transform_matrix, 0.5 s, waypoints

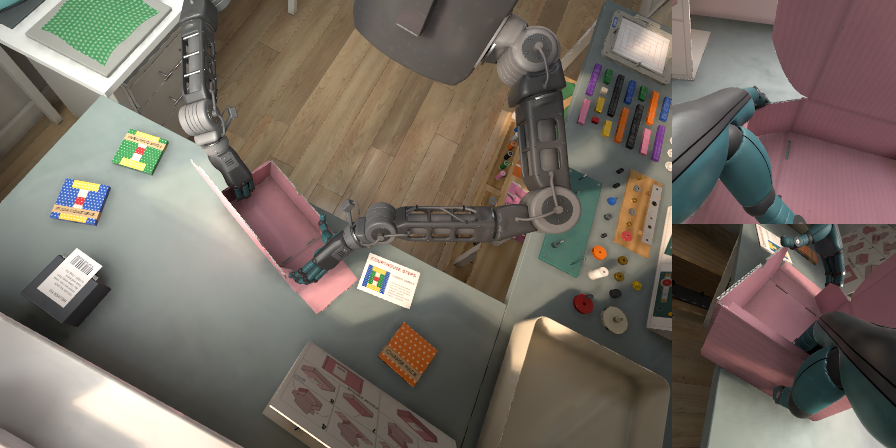R 502 -187 807, 4 7 -100, 30 95 8, 3, tips 14 40 122, 20 58 124, 4 59 124, -12 60 121. L 553 47 841, -5 -68 -73, -97 -13 19, 96, tips 15 36 106, 21 -130 107, 4 -130 108, -12 -131 105. Base. Camera 831 167 1814, -36 -8 -93, -53 84 13
right matrix: -0.953 0.300 0.038 0.502 0.302 0.951 0.069 -0.187 -0.015 0.077 -0.997 0.807; gripper: 0.003; thumb: 0.014 0.040 0.122; index: 0.020 0.058 0.124; middle: 0.004 0.059 0.124; ring: -0.012 0.060 0.121
left matrix: 0.219 -0.974 -0.050 0.553 -0.719 -0.127 -0.683 0.047 0.660 0.185 -0.728 0.841; gripper: 0.096; thumb: 0.015 0.036 0.106; index: 0.021 -0.130 0.107; middle: 0.004 -0.130 0.108; ring: -0.012 -0.131 0.105
base: 0.000 0.000 0.000

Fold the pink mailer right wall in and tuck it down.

right matrix: -0.952 0.303 0.038 0.502 0.304 0.950 0.069 -0.187 -0.015 0.077 -0.997 0.805; gripper: 0.000; thumb: 0.018 0.062 0.112; index: 0.020 0.043 0.117; middle: 0.005 0.050 0.120; ring: -0.012 0.057 0.120
left matrix: 0.188 -0.981 -0.040 0.559 -0.719 -0.110 -0.686 0.044 0.669 0.158 -0.726 0.827; thumb: 0.015 0.037 0.106; index: 0.021 -0.129 0.107; middle: 0.004 -0.130 0.107; ring: -0.012 -0.131 0.104
base: 0.000 0.000 -0.001
